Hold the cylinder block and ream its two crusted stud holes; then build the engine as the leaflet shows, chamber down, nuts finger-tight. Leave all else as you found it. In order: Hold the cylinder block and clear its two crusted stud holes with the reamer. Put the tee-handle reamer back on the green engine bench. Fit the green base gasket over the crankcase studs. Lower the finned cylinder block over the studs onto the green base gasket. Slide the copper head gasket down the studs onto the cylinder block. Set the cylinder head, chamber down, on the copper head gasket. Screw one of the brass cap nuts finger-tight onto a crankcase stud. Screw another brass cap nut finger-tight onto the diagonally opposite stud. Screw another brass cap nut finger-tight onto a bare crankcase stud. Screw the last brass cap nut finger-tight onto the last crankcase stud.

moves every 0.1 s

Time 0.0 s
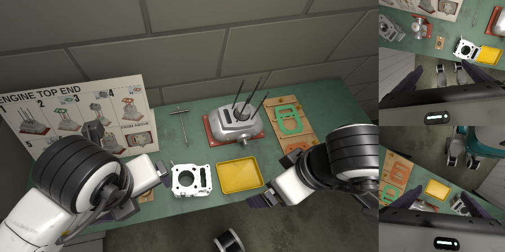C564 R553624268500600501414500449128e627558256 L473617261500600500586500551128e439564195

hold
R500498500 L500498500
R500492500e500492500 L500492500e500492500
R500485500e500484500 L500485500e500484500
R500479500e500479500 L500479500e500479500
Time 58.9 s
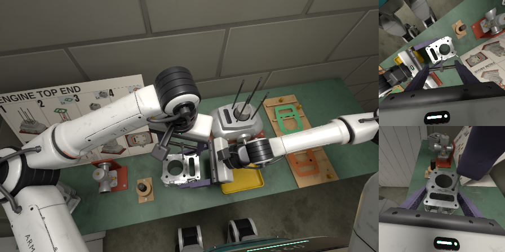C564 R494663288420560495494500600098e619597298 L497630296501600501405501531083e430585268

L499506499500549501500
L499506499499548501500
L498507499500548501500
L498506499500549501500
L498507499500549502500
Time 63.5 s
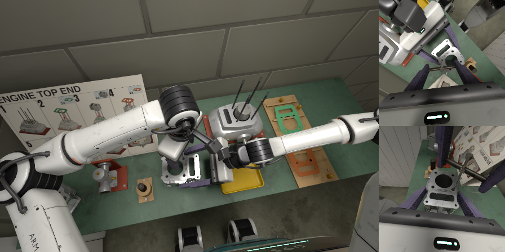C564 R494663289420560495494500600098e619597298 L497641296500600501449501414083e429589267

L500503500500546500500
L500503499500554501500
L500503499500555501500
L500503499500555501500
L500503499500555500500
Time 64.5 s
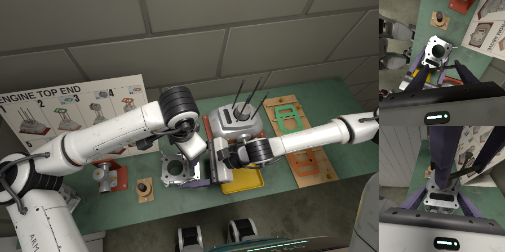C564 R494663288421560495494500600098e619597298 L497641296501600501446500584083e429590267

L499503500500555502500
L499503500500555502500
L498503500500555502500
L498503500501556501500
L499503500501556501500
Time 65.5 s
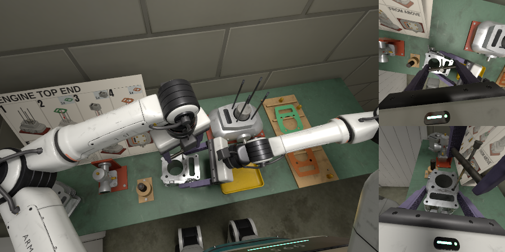C564 R494662288421561495494500600098e619597298 L497635296501600500587499550083e429585267

L500460500e502465500
L500456502499502500500e504459498
L501455507497504498500e506459497
L502465523494506497500e513472504
L502481539492508496500e523481513
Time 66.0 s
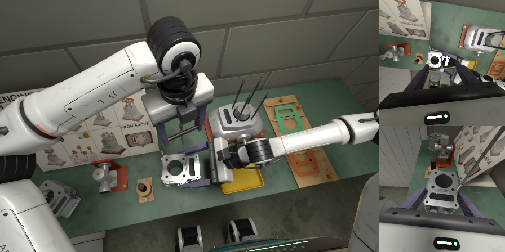C564 R494663288421561495494500600098e619597298 L497614302503600494590500543083e432566267

L502502544491509496500e526494518
L501519541492509496500e526508520
L501536532492509496500e524520520
L501546524492509497500
L500552517492509498500
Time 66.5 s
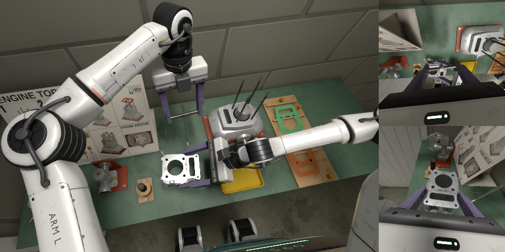C564 R494663288420560495494500600098e619597298 L498629320507597475596500527083e446570277

L500551512492508498500
L500541506494506499500
L500528502498503500500
L500514500500501500500
hold
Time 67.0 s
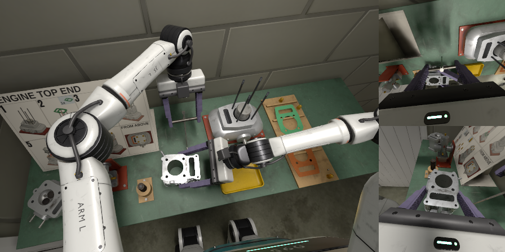C564 R495663288421561495494500600098e619597298 L498643323507594467598500520083e454580282

hold
hold
L501512496500500500509
L501517497
L498522507504500501500
L494518523509500502500
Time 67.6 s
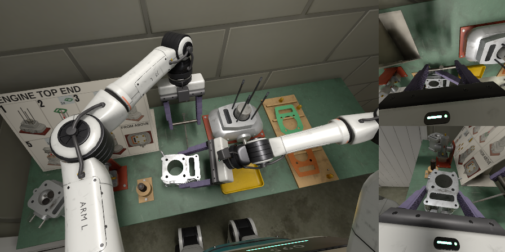C564 R494663288420560495494500600098e619597298 L498649325506595469598500520084e454583281

L494514530511500503500
L494516530512500503500
L494519528511500503500
L494521525510500502500
L495523523509500502500
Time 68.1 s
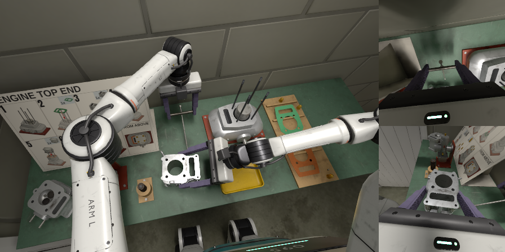C564 R494663288421561495494500600098e619597298 L495659340502599488598500520084e457585283

L495524521508500501500
L496526518507500501500
L496527517507500502500
L498529513
L499528510
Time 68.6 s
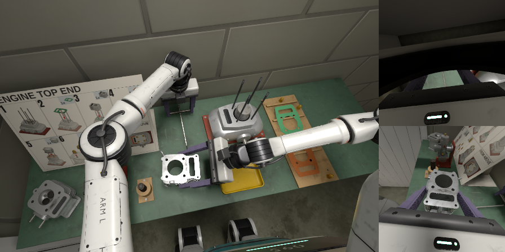C564 R494663288421560495494500600098e619597298 L493673350500600499598500520084e461592283

L499517505
L499505501
hold
L500502499500500500500
hold
hold
L500500500
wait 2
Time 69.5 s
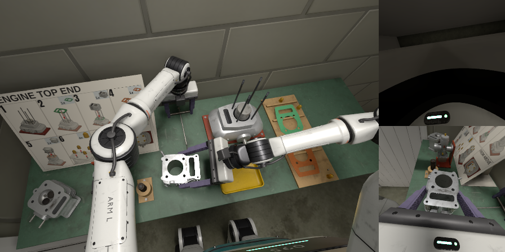C564 R495663288420560495494500600098e619597298 L493677351500600500598500520084e464595283

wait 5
R500498500500500501510 L500500500500500500516
R499500500500500500509
hold
hold
hold
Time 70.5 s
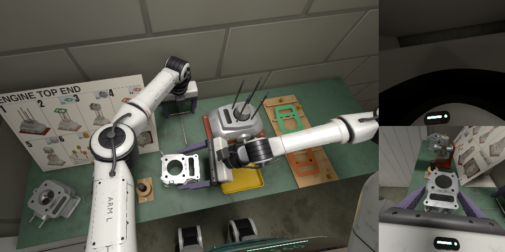C564 R494662288420560495494500600107e618597299 L493677351500600500598500520100e464595283

R501495500 L500494500
R501484500 L500486499
R501472500 L501473496
R501462500500501500500e505472502 L503463491
R507457504500504499500e509472499 L506458484
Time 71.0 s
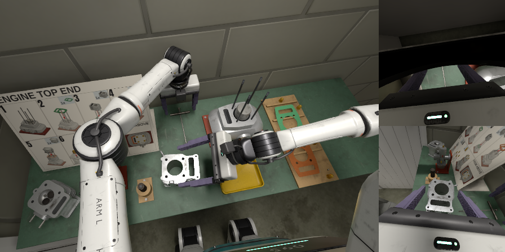C564 R495649289420561497496500600107e620589299 L494664349500600500598500520100e459589283

R516455509500509498500 L509459476
R523454513500512498500e525473491 L511461470
R527456514500513497500e525469489 L512464466
R529457515499513497500e526470486 L508467463
R531458516499513497500e527472484 L503470460
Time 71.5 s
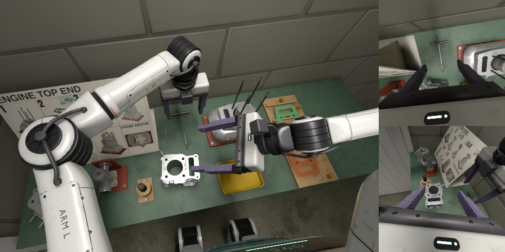C564 R509624296425564514519500598107e633574294 L498644331500600501598500520100e446578278

R532460517499512497500e527474481 L492481458
R533460518500512497500e526477479 L481493459
R534462518500513497500e526481478 L471495463
R537464518499513497500e525483476 L465488468
R540468519498512497500e526489475 L464480474
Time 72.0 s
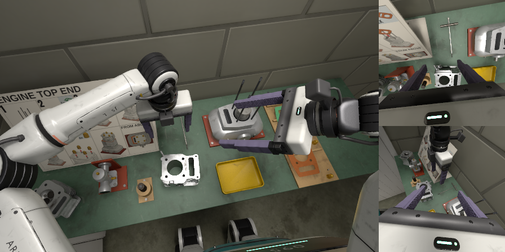C564 R528604305433568530541500591107e647562282 L484637311500600501598500520100e428574265

R542471521499512498500e525494474 L464473480
R545478523499513498500 L469472485
R548486523499513497500 L476475489
R549500523498513497500 L485483494
R547515522498513497500 L493493498
